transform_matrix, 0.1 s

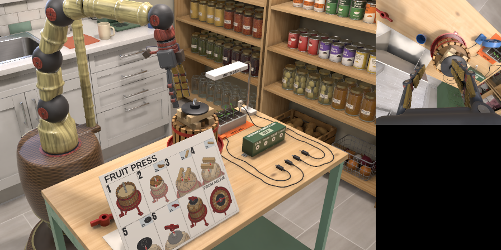R 591 230 337, 18 9 -98, -53 85 -2, 76. Base. Camera 1558 -581 948, -65 57 -50, 66 75 -1
matrix: -0.828 -0.530 0.180 0.591 -0.523 0.848 0.092 0.230 -0.202 -0.018 -0.979 0.337; gripper: 0.076
base: 0.000 0.000 0.000

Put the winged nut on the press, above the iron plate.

matrix: -0.776 -0.609 0.161 0.596 -0.605 0.792 0.079 0.180 -0.176 -0.037 -0.984 0.314
